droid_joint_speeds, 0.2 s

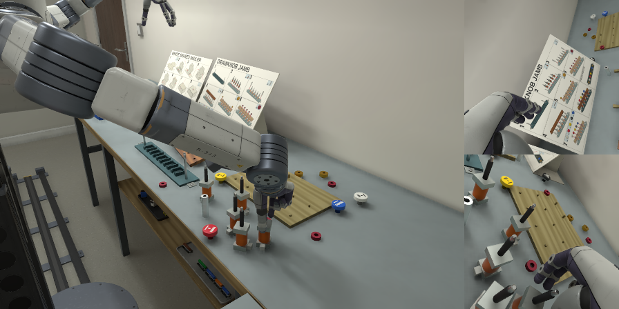R joints 82 79 -114 75 142 -45 -83, 480 -515 71, 0 0 -100, 66 75 0, 41, tips 15 19 124, 24 75 125, 6 75 125, -10 40 66, -21 39 60. L joints 92 74 -61 96 104 -85 -14, 511 377 432, 0 0 -100, -77 64 0, 96, tips 15 12 123, 21 -106 124, 4 -106 125, -13 -107 122, -28 -104 102. Torso joints 807. Base. Camera 148 -1027 509, 40 81 -42, 90 -44 -1

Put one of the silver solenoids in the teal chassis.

[-0.14, -0.07, 0.03, -0.09, 0.13, 0.05, -0.14, 0.57, 0.000, 0.000, 0.000, 0.000, 0.000, 0.000, 0.000, 0.000, 0.000, 0.000, 0.000, 0.000, 0.000, 0.000, 0.000, 0.00, 0.00, 0.00, 0.00, 0.00, 0.00, 0.00, 0.00, 0.000, 0.000, 0.000, 0.000, 0.000, 0.000, 0.000, 0.000, 0.000, 0.000, 0.000, 0.000, 0.000, 0.000, 0.000, 0.000, 0.000, 0.000, 0.00]
